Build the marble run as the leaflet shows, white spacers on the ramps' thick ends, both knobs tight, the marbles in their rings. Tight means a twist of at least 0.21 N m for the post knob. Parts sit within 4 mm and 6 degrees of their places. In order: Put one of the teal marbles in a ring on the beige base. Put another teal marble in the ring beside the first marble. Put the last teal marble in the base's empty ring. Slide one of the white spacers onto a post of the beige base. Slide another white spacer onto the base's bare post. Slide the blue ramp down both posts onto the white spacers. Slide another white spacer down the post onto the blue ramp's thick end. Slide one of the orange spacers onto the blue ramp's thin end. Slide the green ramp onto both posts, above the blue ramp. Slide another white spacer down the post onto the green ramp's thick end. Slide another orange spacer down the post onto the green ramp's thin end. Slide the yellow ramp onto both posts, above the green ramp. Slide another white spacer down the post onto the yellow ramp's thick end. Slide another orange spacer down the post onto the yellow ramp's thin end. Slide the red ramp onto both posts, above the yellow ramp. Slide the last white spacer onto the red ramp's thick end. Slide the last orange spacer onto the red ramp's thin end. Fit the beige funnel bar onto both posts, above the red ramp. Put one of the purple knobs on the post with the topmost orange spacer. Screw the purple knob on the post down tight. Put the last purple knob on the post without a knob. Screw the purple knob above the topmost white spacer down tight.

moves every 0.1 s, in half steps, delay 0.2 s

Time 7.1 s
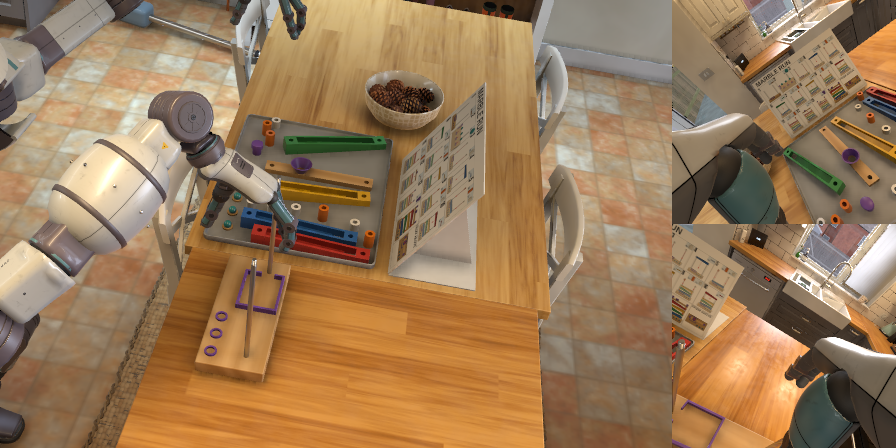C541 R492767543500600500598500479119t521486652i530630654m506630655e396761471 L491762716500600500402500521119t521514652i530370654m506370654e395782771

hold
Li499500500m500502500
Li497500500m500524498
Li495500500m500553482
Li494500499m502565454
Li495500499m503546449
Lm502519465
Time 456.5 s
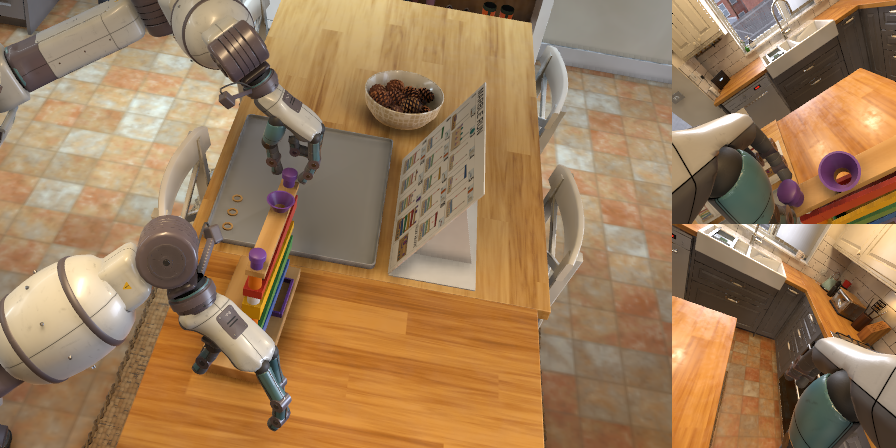C541 R495767456500600500585500447119t521486652i530630654m506630655e379772441 L510762582500600500401500512017t521469654i525418655m509444587e436740687

Lt499492499i500508499
Lt498493499i502507499
Lt497493499i504507498
Lt495492499i505508498
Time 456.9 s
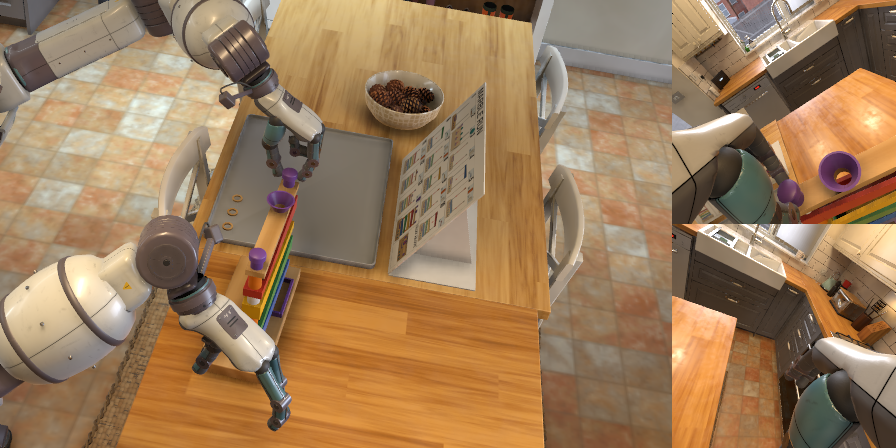C541 R495767456500600500585500447119t521486652i530630654m506630655e379772441 L510762582500600500401500512013t521466654i523421655m509444587e436740687

Lt494491499i506509498
Lt494490499i507510498
Lt495490499i506511498
Lt496490499i504512498
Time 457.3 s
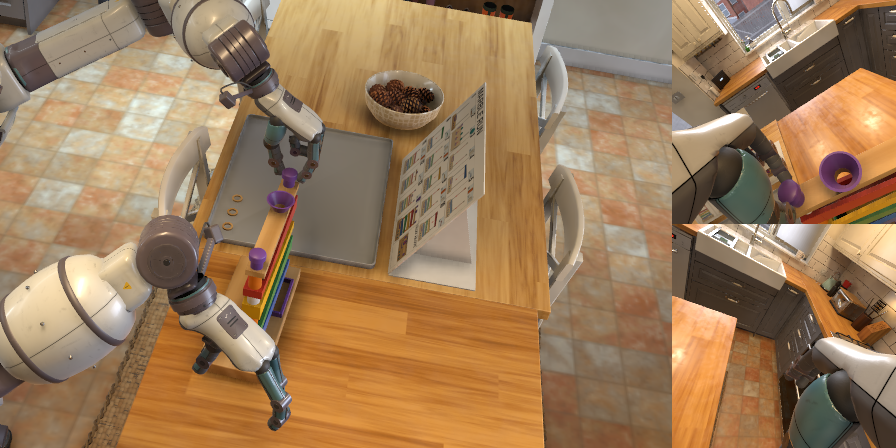C541 R495767456500600500585500447119t521486652i530630654m506630655e379772441 L510762582500600500401500512010t514463654i531422656m509444587e436740687

Lt498491499i502512498
Lt496498500i502505499
Lt495502500i503502499
Lt495504500i503500499
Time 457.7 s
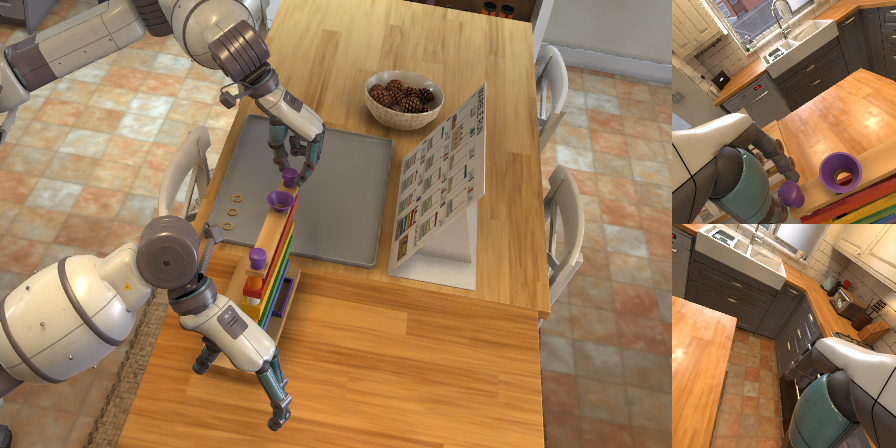C541 R495767456500600500585500447119t521486652i530630654m506630655e379772441 L510762582500600500401500512000t507456653i540427656m509444587e436740687

Lt500506500i500498499
Lt507509500i492494499
Lt515510500i486492500
Lt516508500i484494500
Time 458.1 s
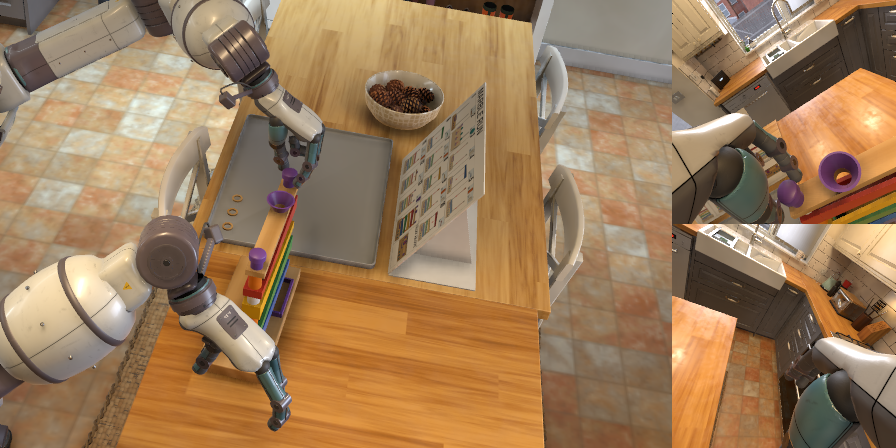C541 R495767456500600500585500447119t521486652i530630654m506630655e379772441 L509762582500600500401500512008t505462653i540423655m509444587e436740687

Lt511502500i489499500
Lt506496500i495504500
Lt502492499i499508499
Lt501492499i500508499
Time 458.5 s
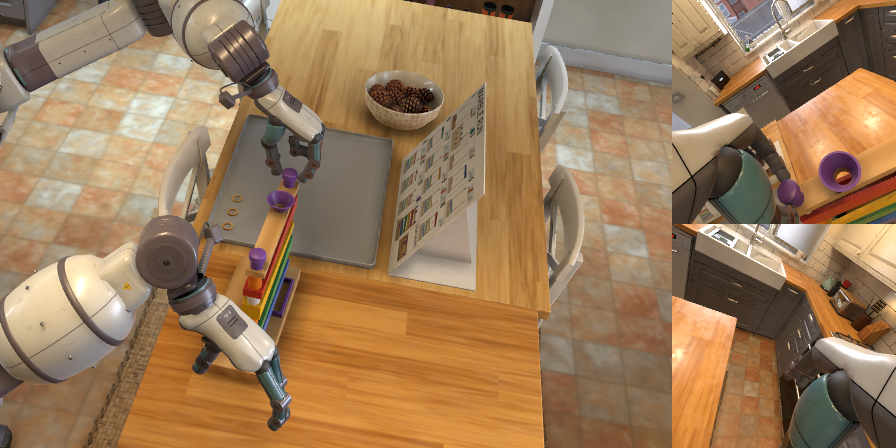C541 R495767456500600500585500447119t521486652i530630654m506630655e379772441 L510762582500600500401500512017t521468653i524418655m509444587e436740687

Lt499493499i501507499
Lt498493499i503507499
Lt496493499i505508498
Lt494492499i506508498
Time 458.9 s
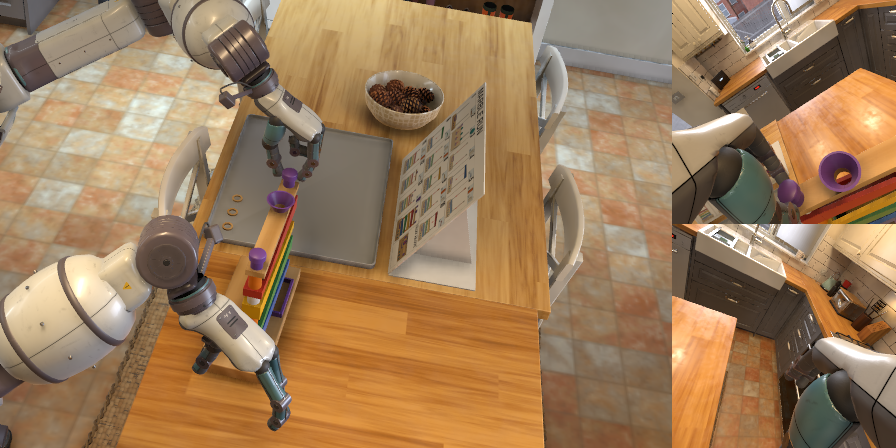C541 R495767456500600500585500447119t521486652i530630654m506630655e379772441 L510762582500600500401500512012t520465654i525421656m509444587e436740687

Lt493491499i506510498
Lt494490499i506511498
Lt496490499i505512498
Lt497490499i503512498
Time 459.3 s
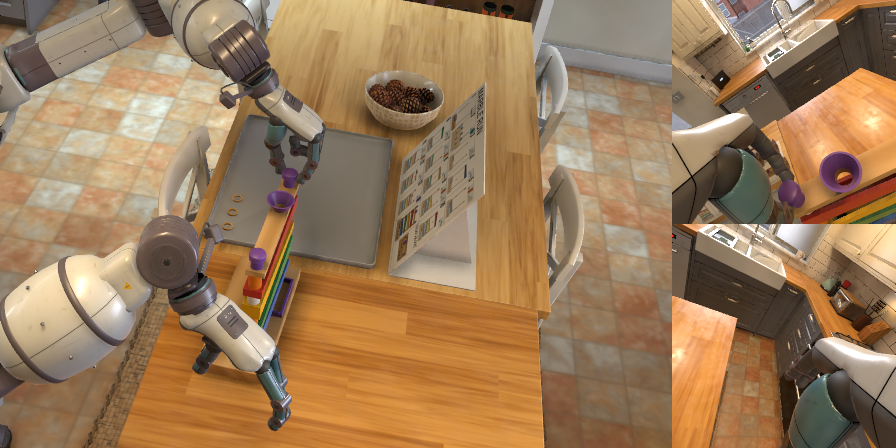C541 R495767456500600500585500447119t521486652i530630654m506630655e379772441 L510762582500600500401500512007t511461653i534423656m509444587e436740687

hold
Lt496500500i502503499
Lt495504500i504501499
Lt497506500i502499499
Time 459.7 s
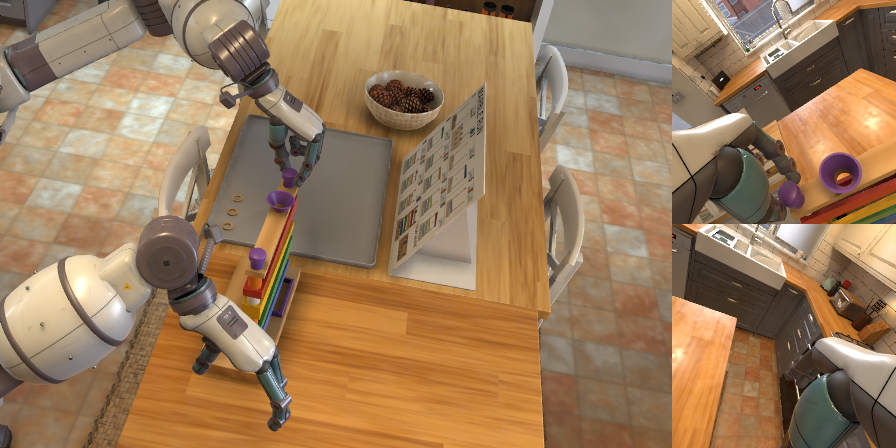C541 R495767456500600500585500447119t521486652i530630654m506630655e379772441 L510762582500600500401500512000t506455653i540427656m509444587e436740687

Lt503508500i495495499
Lt512510501i488492500
Lt517509500i484493500
Lt514505500i487497500
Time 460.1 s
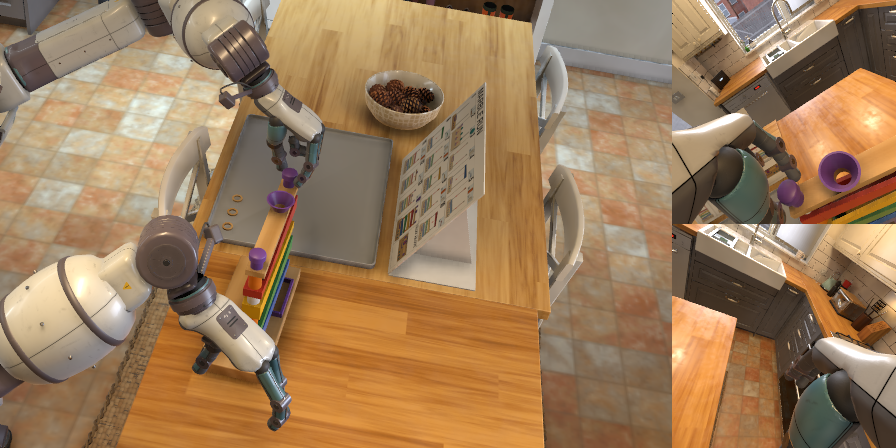C541 R495767456500600500585500447119t521486652i530630654m506630655e379772441 L509762582500600500401500512011t508464653i537421655m509444587e436740687

Lt508499499i493502499
Lt503493499i498507499
Lt501491499i500509499
Lt499493499
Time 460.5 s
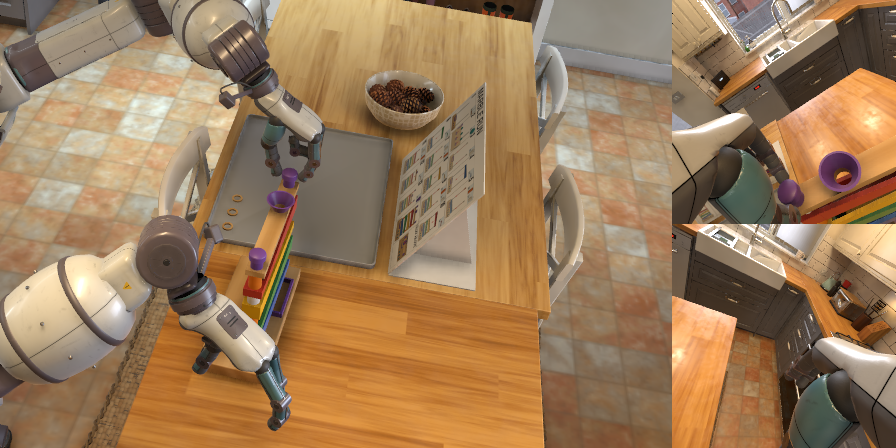C541 R495767456500600500585500447119t521486652i530630654m506630655e379772441 L510762582500600500401500512014t522467653i524420655m509444587e436740687

Lt498493499i502507499
L500502500t496493499i504507498
Lt495492499i506508498
Lt493491499i506509498
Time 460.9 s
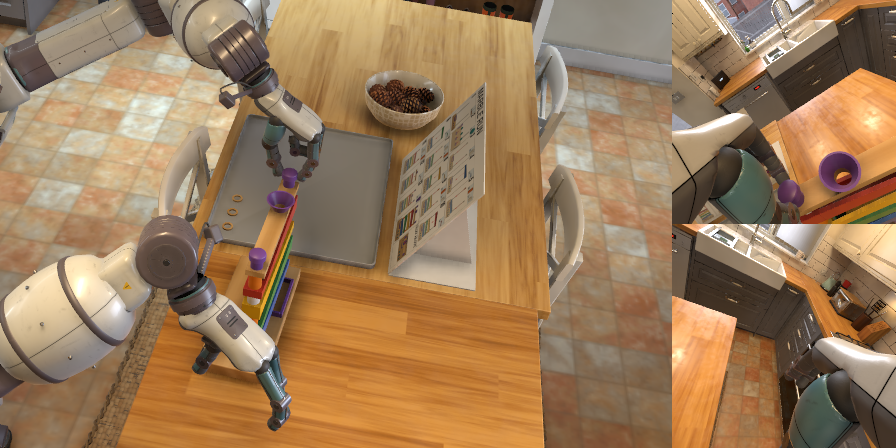C541 R495767456500600500585500447119t521486652i530630654m506630655e379772441 L510762582500600500401500512012t520465653i526421655m509444587e436740687

Lt494490499i506510498
Lt495490499i505511498
Lt497490499i504512498
Lt498491500i501512498
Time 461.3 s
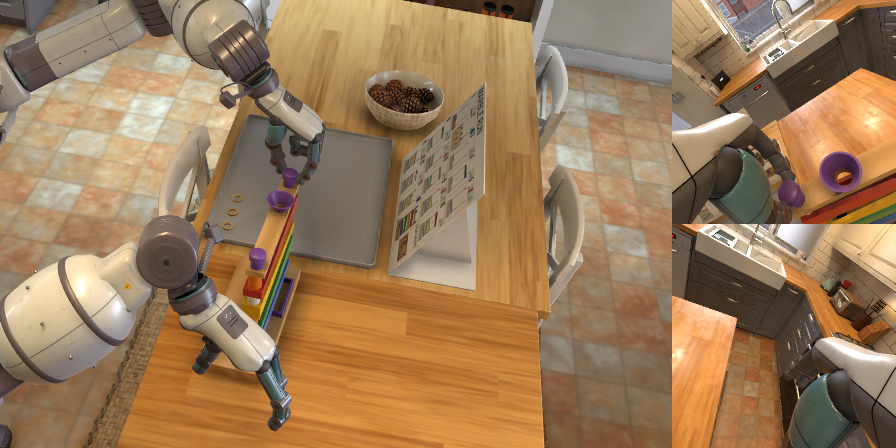C541 R495767456500600500585500447119t521486652i530630654m506630655e379772441 L510762582500600500401500512006t510460653i535424656m509444587e436740687

Lt496499500i502505499
Lt495502500i503501499
Lt496504500i503500499
Lt501507500i499497499
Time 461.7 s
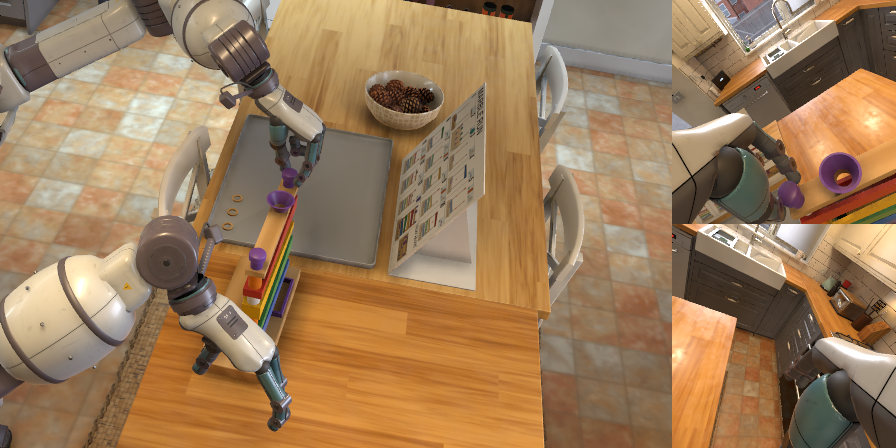C541 R495767456500600500585500447119t521486652i530630654m506630655e379772441 L510762582500600500401500512001t504456653i541427656m509444587e436740687

Lt509510500i491493500
Lt515510500i484492500
Lt515507500i484494500
Lt510501500i491500500
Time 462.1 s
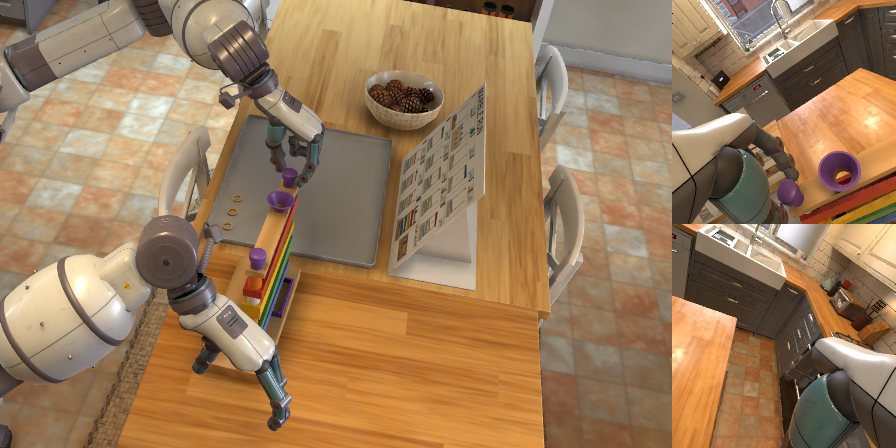C541 R495767456500600500585500447119t521486652i530630654m506630655e379772441 L509762582500600500401500512014t512466653i533419655m509444587e436740687

Lt505495499i497505499
Lt502492499i500509499
Lt500492499i501509499
Lt499493499
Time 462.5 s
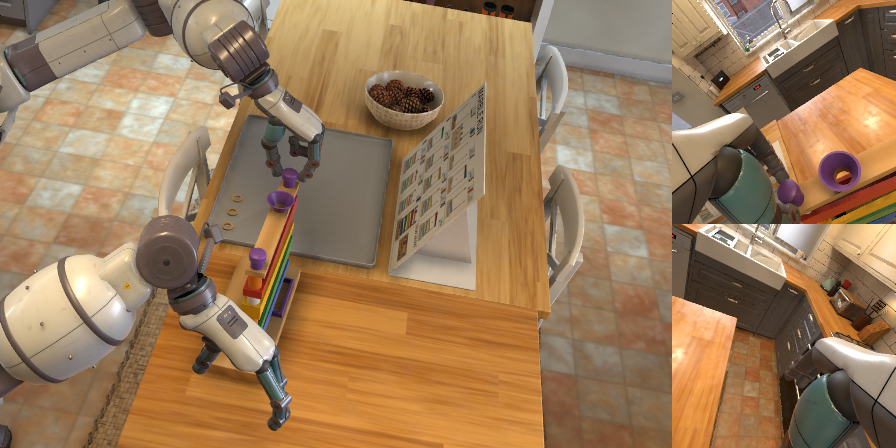C541 R495767456500600500585500447119t521486652i530630654m506630655e379772441 L510762582500600500401500512013t522466653i524421655m509444587e436740687

Lt498493499i503507498
Lt495492499i504508498
Lt494491499i506508498
Lt493490499i506510498
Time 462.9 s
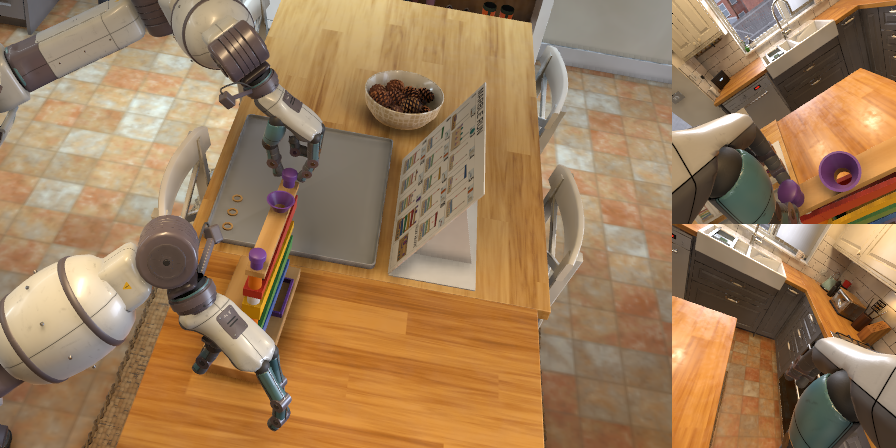C541 R495767456500600500585500447119t521486652i530630654m506630655e379772441 L510762582500600500401500512012t519465654i527421655m509444587e436740687

Lt494490499i506511498
Lt496490499i505512498
Lt498491499i503512498
Lt496498500i502506499
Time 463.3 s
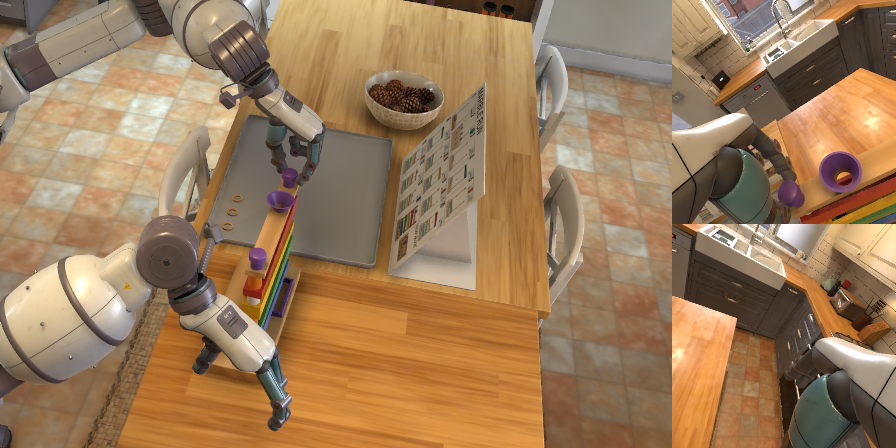C541 R495767456500600500585500447119t521486652i530630654m506630655e379772441 L510762582500600500401500512004t509459653i537425656m509444587e436740687

Lt495501500i502502499
Lt495503500i503501499
Lt498505500i500498499
Lt506508500i494494499
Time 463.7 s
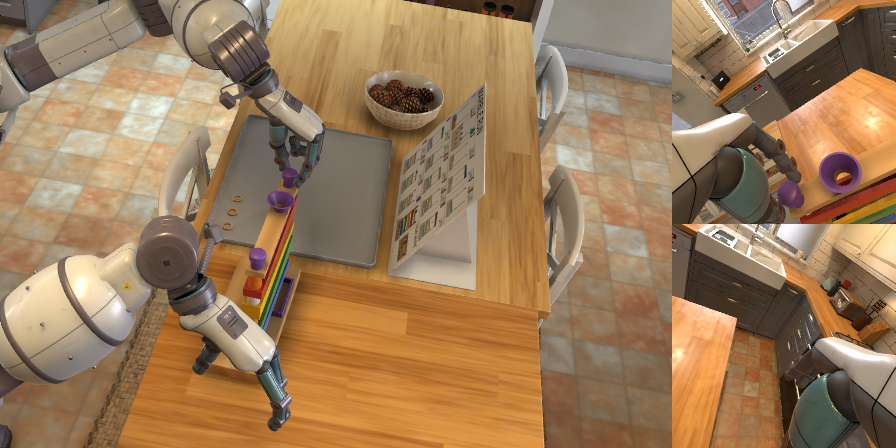C541 R495767456500600500585500447119t521486652i530630654m506630655e379772441 L510762582500600500401500512003t503458653i542426655m509444587e436740687

Lt514510500i487492500
Lt517508500i484493500
Lt512504500i488498500
Lt506498500i494503500
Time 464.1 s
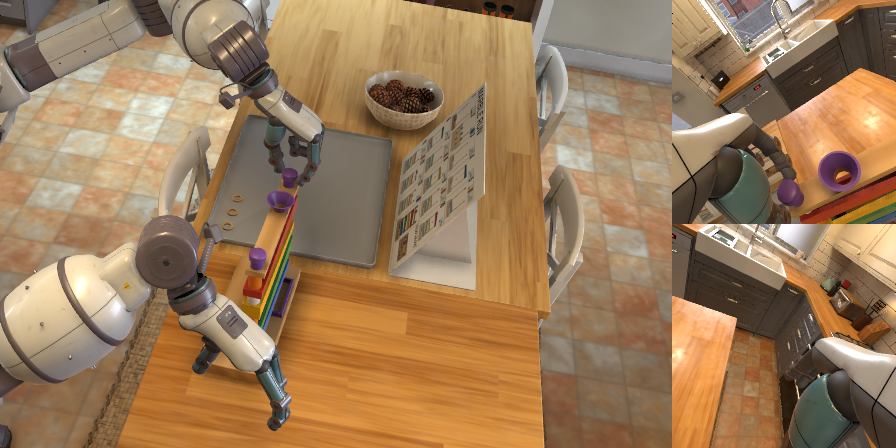C541 R495767456500600500585500447119t521486652i530630654m506630655e379772441 L509762582500600500401500512016t516468653i530418655m509444587e436740687

Lt503493499i499508499
Lt502491499i500509499
Lt499493499i501508499
Lt498493499i502507499
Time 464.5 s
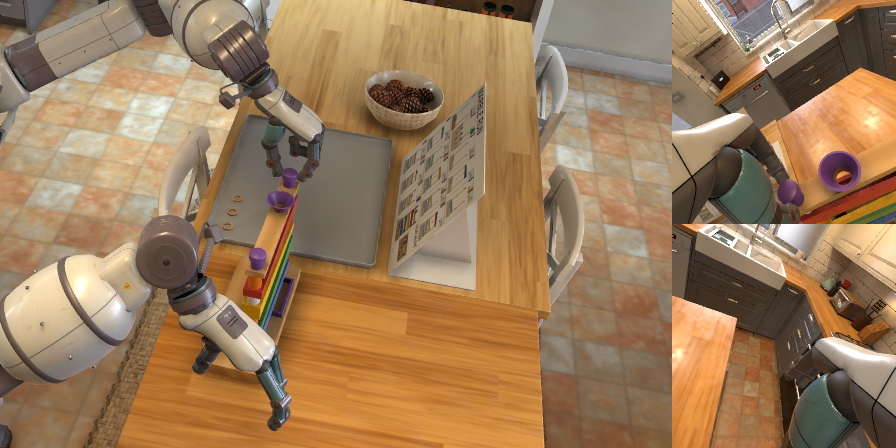C541 R495767456500600500585500447119t521486652i530630654m506630655e379772441 L510762582500600500401500512013t522466653i524421655m509444587e436740687

Lt496493499i504507498
Lt495492499i506508498
Lt494491499i507509498
Lt494490499i506510498
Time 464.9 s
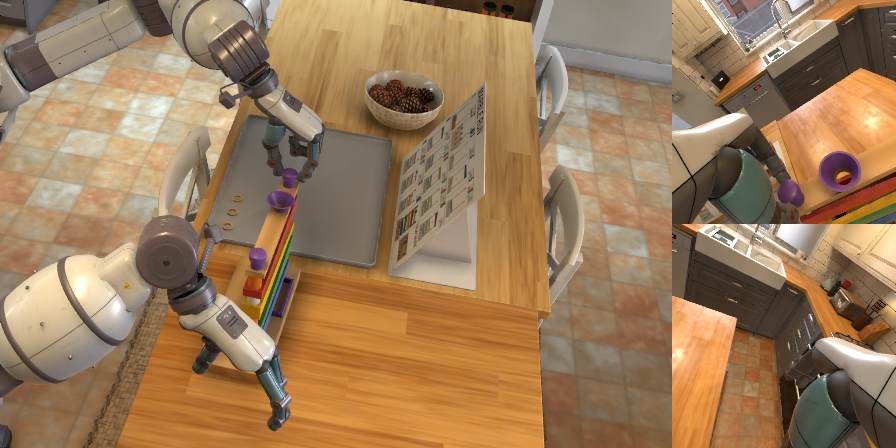C541 R495767456500600500585500447119t521486652i530630654m506630655e379772441 L510762582500600500401500512011t517465654i528421655m509444587e436740687

Lt495490499i505512498
Lt496490499i503512498
Lt498491500i501512498
Lt496499500i502504499
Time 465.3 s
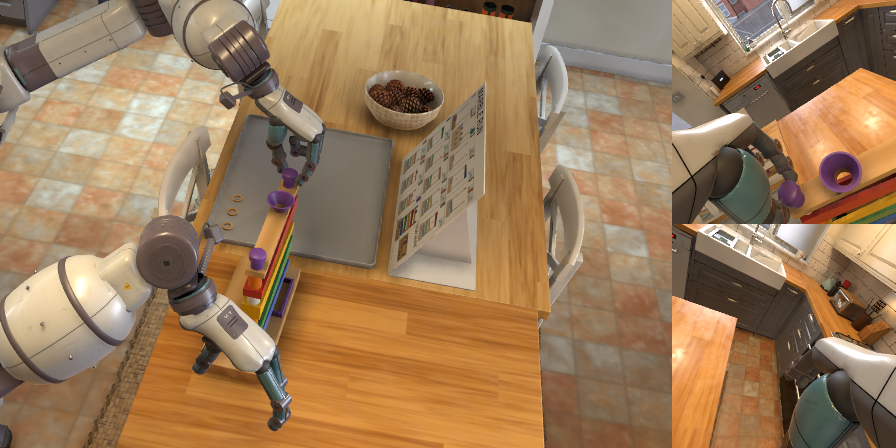C541 R495767456500600500585500447119t521486652i530630654m506630655e379772441 L510762582500600500401500512003t508458653i538425656m509444587e436740687

Lt495503500i503501499
Lt496505500i502499499
Lt502508500i497496499
Lt511510500i490493500
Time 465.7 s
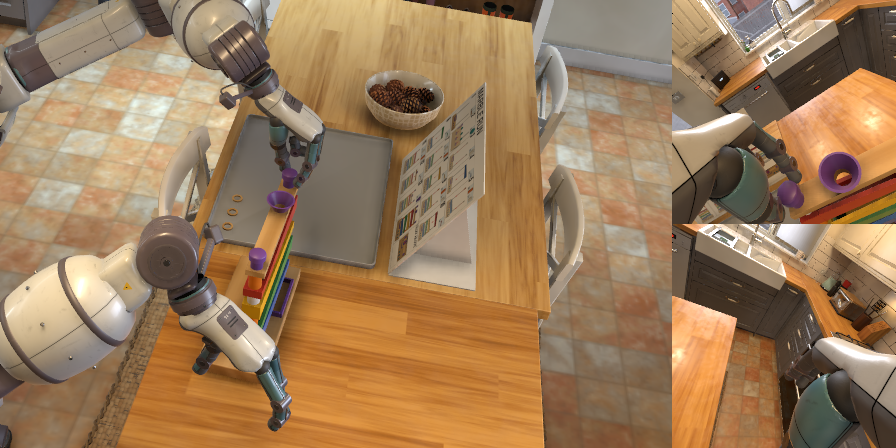C541 R495767456500600500585500447119t521486652i530630654m506630655e379772441 L510762582500600500401500512003t502458653i543426655m509444587e436740687

Lt516510500i484492500
Lt515506500i486496500
Lt509500500i492501500
Lt504494499i497506499
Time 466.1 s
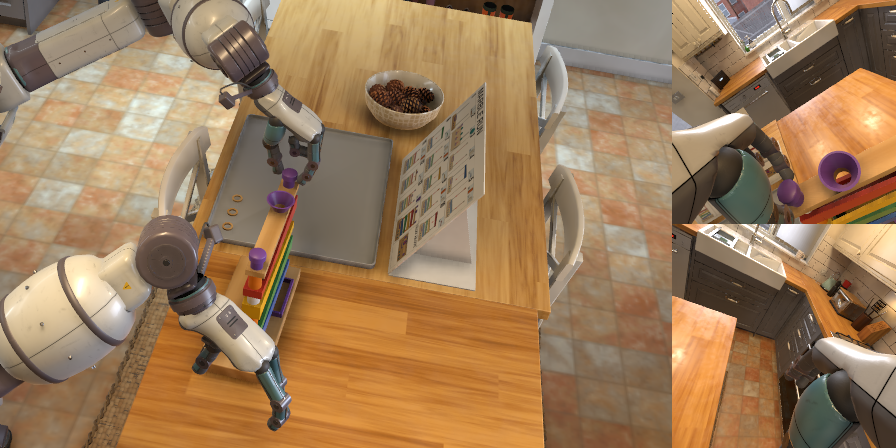C541 R495767456500600500585500447119t521486652i530630654m506630655e379772441 L510762582500600500401500512018t520469654i525418655m509444587e436740687

Lt501491499i499509499
Lt499492499i500508499
Lt498493499i502507499
Lt497493499i504507498
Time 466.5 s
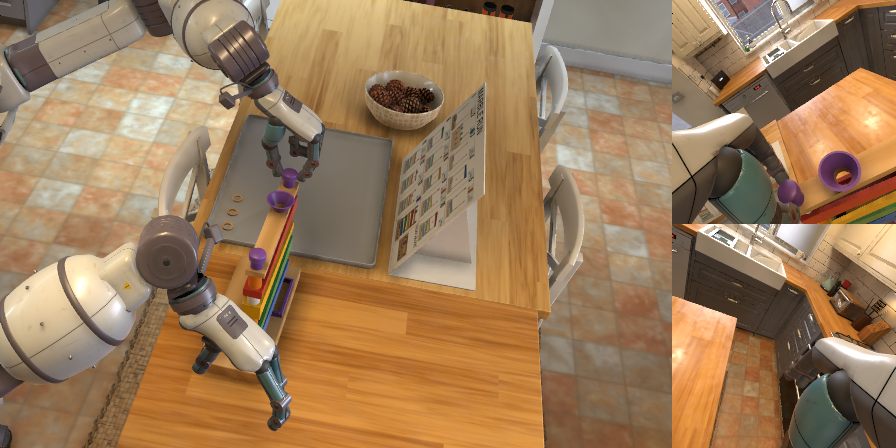C541 R495767456500600500585500447119t521486652i530630654m506630655e379772441 L510762582500600500401500512013t521466654i523421655m509444587e436740687

Lt495492499i505508498
Lt494491499i506509498
Lt494490499i506510498
Lt495490499i506511498
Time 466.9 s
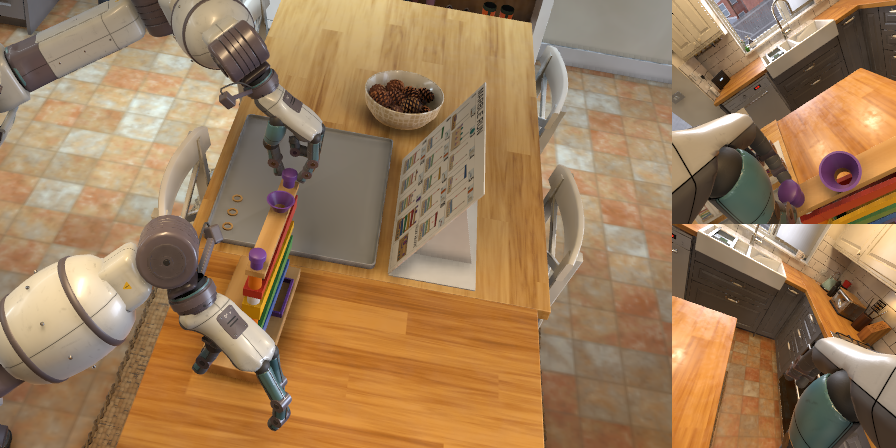C541 R495767456500600500585500447119t521486652i530630654m506630655e379772441 L510762582500600500401500512010t515464654i529422656m509444587e436740687

Lt496490499i504512498
Lt498491499i502512498
Lt496498500i502505499
Lt495502500i503502499
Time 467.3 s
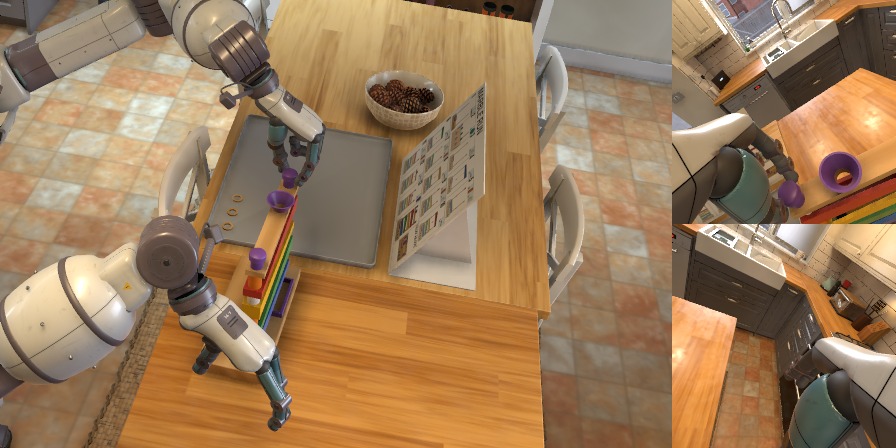C541 R495767456500600500585500447119t521486652i530630654m506630655e379772441 L510762582500600500401500512001t507457653i539426656m509444587e436740687

Lt495504500i503501499
L498502501t500506500i500498499
Lt508509500i493494499
Lt515510500i486492500
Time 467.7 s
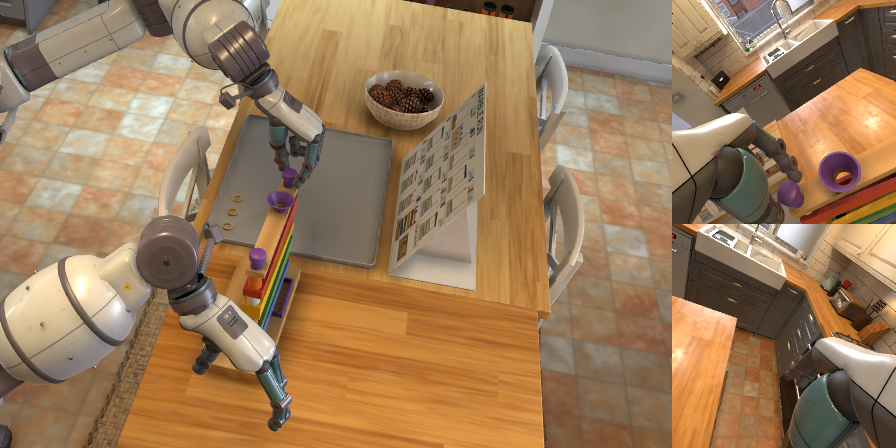C541 R495767456500600500585500447119t521486652i530630654m506630655e379772441 L510762582500600500401500512005t502460653i542426655m509444587e436740687

Lt516508500i484494500
Lt511502500i489499500
Lt505496499i495504499
Lt502492499i499508499
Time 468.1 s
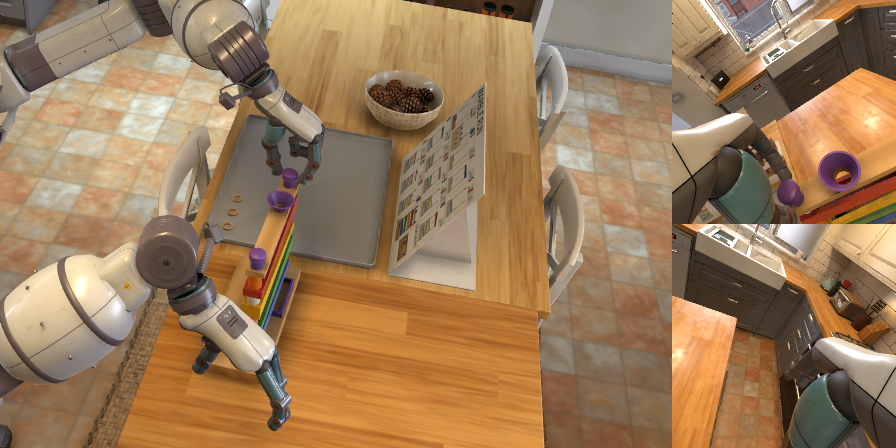C541 R495767456500600500585500447119t521486652i530630654m506630655e379772441 L510762582500600500401500512018t520469654i525418655m509444587e436740687

Lt501492499i500508499
Lt499493499i501507499
Lt498493499i503507499
Lt496492499i505507499
